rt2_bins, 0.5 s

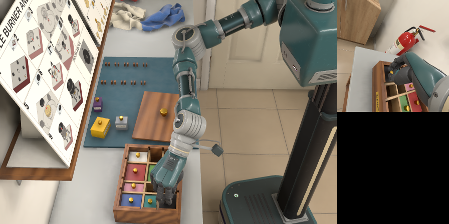R 529 266 78, 10 11 -99, 67 72 15, 4, tips 15 38 124, 24 56 125, 6 57 126, -10 40 61, -20 38 57. Base. Camera 647 893 1043, -13 -70 -70, -98 19 0

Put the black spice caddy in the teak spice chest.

0 128 128 118 128 128 128 255 128 128 128 128 128 128 128 128 128 128 128 128 128 128 128 128 128 128
